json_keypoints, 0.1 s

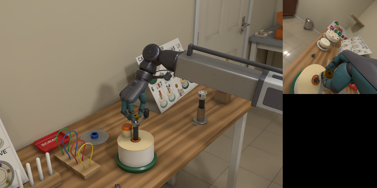R 763 224 1077, -1 -1 -100, 18 98 -1, 23, tips 15 27 122, 24 64 123, 6 65 122, -7 29 64, -17 31 57. Base. Camera 131 945 1635, 57 -69 -44, -77 -63 -2
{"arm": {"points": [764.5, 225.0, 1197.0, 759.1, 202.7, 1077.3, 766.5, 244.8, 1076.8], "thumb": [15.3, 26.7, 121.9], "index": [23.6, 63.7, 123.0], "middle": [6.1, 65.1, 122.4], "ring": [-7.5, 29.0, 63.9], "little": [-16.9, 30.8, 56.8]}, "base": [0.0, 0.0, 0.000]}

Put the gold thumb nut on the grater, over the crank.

{"arm": {"points": [763.7, 224.7, 1196.0, 760.1, 210.1, 1076.2, 765.1, 237.6, 1075.9], "thumb": [16.9, 41.6, 117.7], "index": [22.9, 55.5, 121.1], "middle": [5.6, 59.0, 120.1], "ring": [-7.8, 29.3, 62.2], "little": [-16.2, 30.8, 57.7]}, "base": [-0.2, 0.0, 0.000]}
